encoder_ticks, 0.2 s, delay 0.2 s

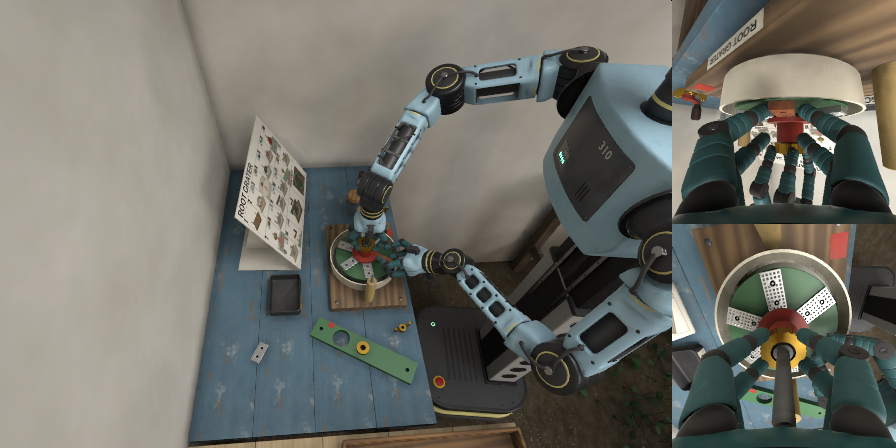R joints 74 16 -107 72 82 -64 -121, 491 -65 104, 0 1 -100, -100 -2 0, 27, tips 19 -22 131, 19 21 130, -19 24 131, -19 -25 131. L joints 12 21 -68 92 -29 -39 -28, 429 -40 67, 71 -40 -58, 49 87 0, 28, tips 19 22 131, 19 -22 131, -19 -24 131, -19 23 131. Torso joints 877. Base. Camera 561 535 959, 2 -61 -79, -100 -6 2
2892,2234,825,2864,2978,1314,667,27,19,-22,131,19,21,130,-19,24,131,-19,-25,131,2182,2282,1276,3098,1721,1603,1732,28,19,22,131,19,-22,131,-19,-24,131,-19,23,131,877,0,0,2048

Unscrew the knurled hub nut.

2887,2233,836,2860,2969,1305,732,37,19,-28,131,19,27,131,-19,30,131,-19,-31,131,2183,2281,1276,3094,1720,1605,1732,28,19,23,132,19,-21,131,-19,-24,132,-19,24,131,877,0,0,2048
